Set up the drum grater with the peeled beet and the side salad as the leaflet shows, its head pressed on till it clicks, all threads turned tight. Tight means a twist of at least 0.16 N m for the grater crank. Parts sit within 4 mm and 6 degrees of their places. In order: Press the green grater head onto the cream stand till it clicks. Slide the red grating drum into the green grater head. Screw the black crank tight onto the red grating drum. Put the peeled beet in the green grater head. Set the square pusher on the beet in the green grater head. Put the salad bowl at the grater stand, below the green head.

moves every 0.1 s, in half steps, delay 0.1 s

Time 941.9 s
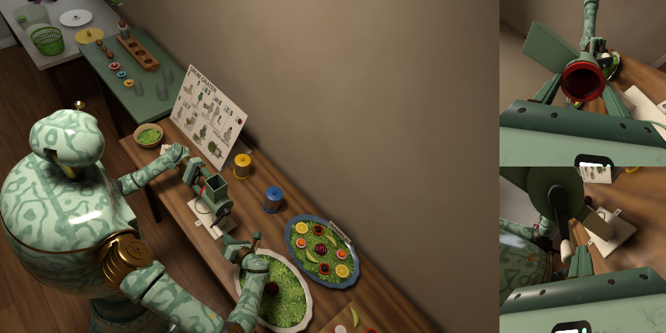C553 R486792388442534574574559532000e495735288 L475774422562500422467591474077e379789429

R489370495
R527376525
R557396549
R582428568
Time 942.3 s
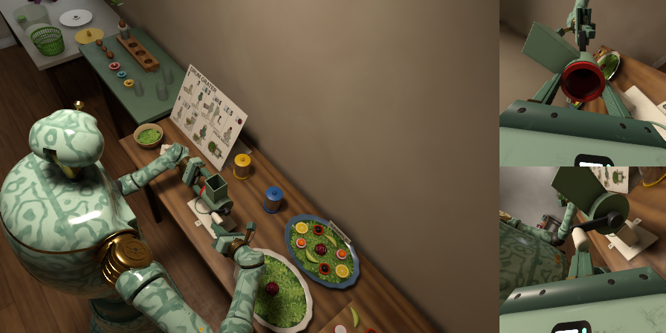C553 R482764385442534574575559531000e492723280 L475773422563500422468591474077e379789429

R595464578e551520584
R597512580
R589552575
R565580555
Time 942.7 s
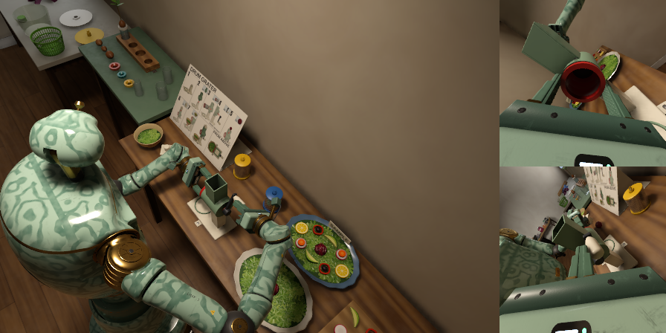C553 R501756400441534573574559532000e502728297 L475773422562500422467591474077e379789429

R542592534
R517584515
R502570503
R495552496
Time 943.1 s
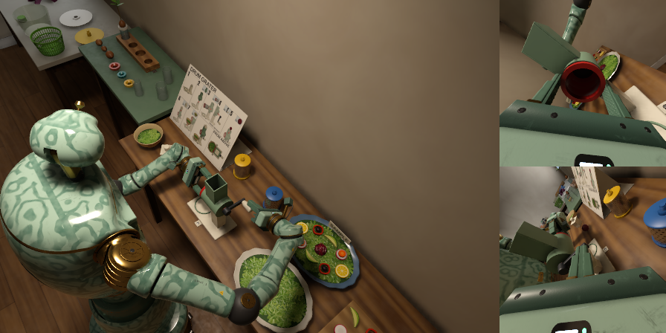C553 R511773409441533574574559533000e504737311 L475773422562500422467591474077e379789429

R494536494
R494526494
R494516494
R495508496
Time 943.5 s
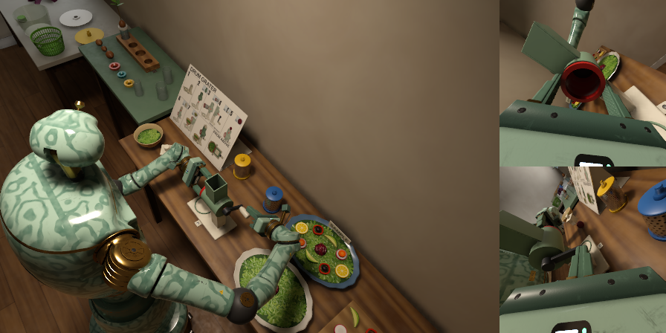C553 R510782408441533574574559532000e503740312 L475774422562500422467591474077e379789429

hold
hold
L500498500501500497515
hold
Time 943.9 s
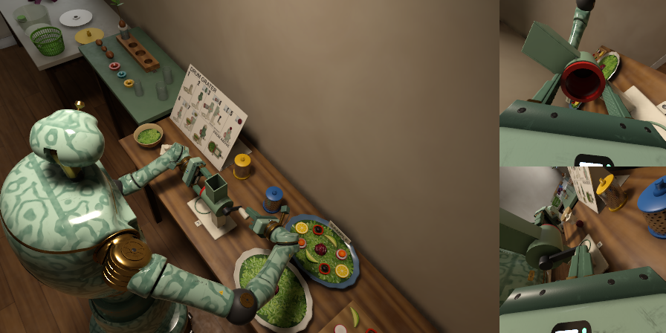C553 R510783408442533574574559532000e503741312 L475774422562500422467590473077e379789429

hold
hold
R499500498
R494514494 L497500502498500501500
R486528490 L493498507
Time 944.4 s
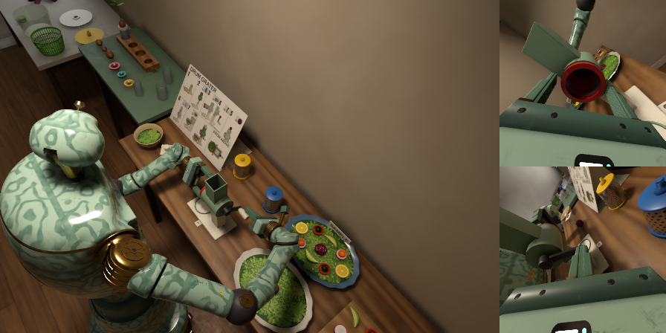C553 R510783408441533574574559532000e503741312 L475773422562499422468591474092e379789429

R479538483 L491498511
R473540477 L491500511
R472532476 L489500512
R471522478 L487498513
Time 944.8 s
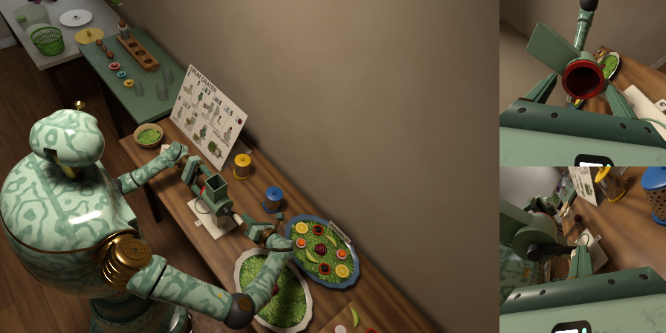C553 R506791404441533574574559532000e501743309 L473773424562499422467591473092e378789431

R475516481 L485498517
R482510483 L484500520501500502476
R491504489 L483500521507498503500
R500500493 L481504522515498504500
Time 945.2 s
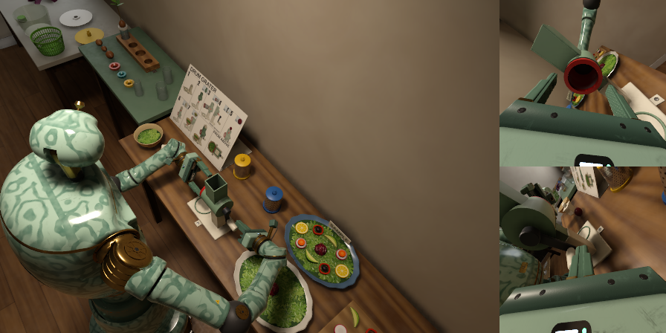C553 R500795400441533574574559532000e499744304 L471773428562500422467590473092e376789434

R506494491 L483512521536498510500e488496532
R511492488 L487518521555498518500e494492545
R516492484 L490522521563500523500e499486556
R519492482 L488526525566502523500e504482564
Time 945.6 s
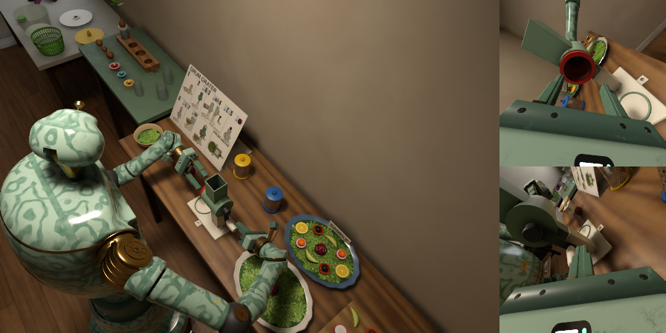C553 R502794398441533574574559532000e499743303 L467776432563525426460591496068e373788441

R519490482 L481526537566506523500e507476572
R517492482 L476526550564508524500e510468580
R516492484 L468526564564512527500e507458587
R513492487500500500540 L459528575562514531500e503452584
